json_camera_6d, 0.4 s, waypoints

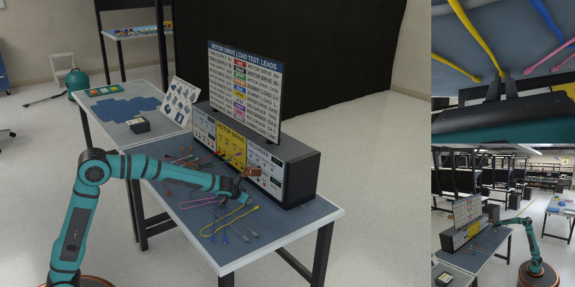R 155 278 1760, 54 40 74, -67 -33 66, 11. Camera 1070, -2 -89 -46
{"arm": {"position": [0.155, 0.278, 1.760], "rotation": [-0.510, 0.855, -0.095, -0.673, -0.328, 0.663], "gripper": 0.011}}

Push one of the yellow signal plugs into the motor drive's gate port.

{"arm": {"position": [0.131, 0.156, 1.678], "rotation": [-0.495, 0.868, -0.032, -0.647, -0.343, 0.681], "gripper": 0.000}}
